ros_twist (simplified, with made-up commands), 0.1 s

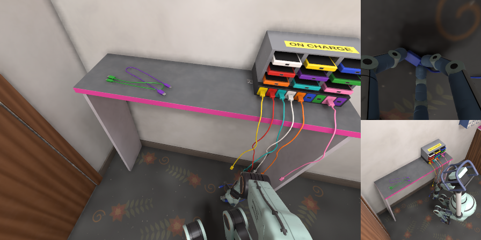R 298 -216 17, -1 1 -100, -34 -94 -1, 18, tips 0 -33 147, 8 5 146, -8 5 146. Base. Head -15 50. Camera 98 190 1253, 62 -17 -77, -26 -97 0

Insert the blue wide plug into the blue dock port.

twist: {linear: {x: 0.001, y: 0.001, z: -0.003}, angular: {x: 0.00, y: 0.00, z: 0.00}}
gripper: {position: 0.015}
thumb: {thumb_x: 0.000, thumb_y: 0.000, thumb_z: 0.000}
index: {index_x: -0.043, index_y: -0.024, index_z: -0.028}
middle: {middle_x: 0.025, middle_y: -0.020, middle_z: -0.017}
cmd_vel: {linear: {x: 0.000, y: 0.000}, angular: {z: 0.00}}
head: {pan: 0.00, tilt: 0.00}
